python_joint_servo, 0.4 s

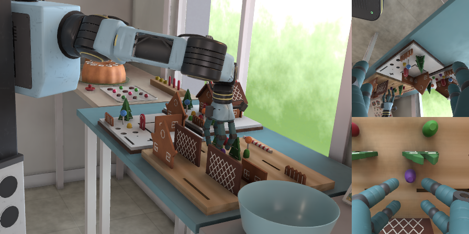R joints 63 84 -79 105 -97 75 -39, 406 -429 887, 0 0 -100, -50 -86 0, 30, tips 19 -23 131, 19 23 131, -19 23 131, -19 -23 131. L joints 116 83 -111 124 -66 66 51, 414 219 1057, 15 -51 -85, 97 25 3, 112, tips 19 66 131, 19 -66 131, -19 -66 131, -19 66 131. Torso joints 721. Base. Camera -769 -978 1352, 82 49 -29, 53 -85 6
right.servo_j([1.095, 1.475, -1.377, 1.828, -1.690, 1.314, -0.679])
right.gripper.move(0.030)
right.move_thumb(0.019, -0.023, 0.131)
right.move_index(0.019, 0.023, 0.131)
right.move_middle(-0.019, 0.023, 0.131)
right.move_ring(-0.019, -0.023, 0.131)
left.servo_j([2.029, 1.452, -1.931, 2.158, -1.153, 1.154, 0.886])
left.gripper.move(0.112)
left.move_thumb(0.019, 0.066, 0.131)
left.move_index(0.019, -0.066, 0.131)
left.move_middle(-0.019, -0.066, 0.131)
left.move_ring(-0.019, 0.066, 0.131)
torso.move(0.721)
base.move(0.000, 0.000, 0.000)

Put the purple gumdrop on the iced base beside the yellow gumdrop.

right.servo_j([1.060, 1.452, -1.397, 1.800, -1.710, 1.262, -0.678])
right.gripper.move(0.031)
right.move_thumb(0.019, -0.024, 0.131)
right.move_index(0.019, 0.024, 0.131)
